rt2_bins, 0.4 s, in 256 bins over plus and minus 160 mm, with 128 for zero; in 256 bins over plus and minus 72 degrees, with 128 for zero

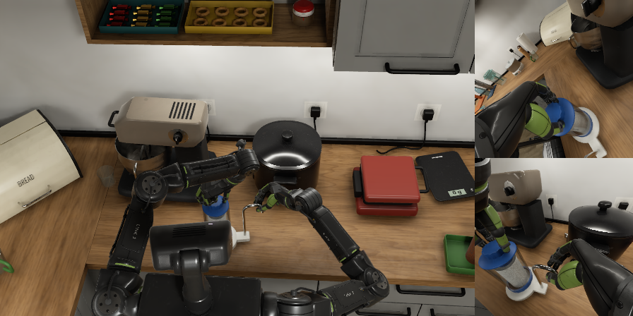R 521 -112 173, -9 64 -77, 99 14 1, 10, tips 15 34 125, 23 59 125, 7 59 125, -10 40 67, -21 39 60. L 504 26 216, 0 1 -100, 5 -100 -1, 38, tips 17 -20 124, 23 -71 125, 6 -75 125, -10 -40 63, -21 -40 56. Camera -603 -194 1637, 67 9 -74, 8 -100 -4

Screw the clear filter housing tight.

0 128 128 128 128 128 128 229 128 128 128 128 128 128 128 128 128 128 128 128 128 128 128 128 128 128 128 128 52 194 128 127 128 129 128 129 128 128 128 128 128 126 128 128 126
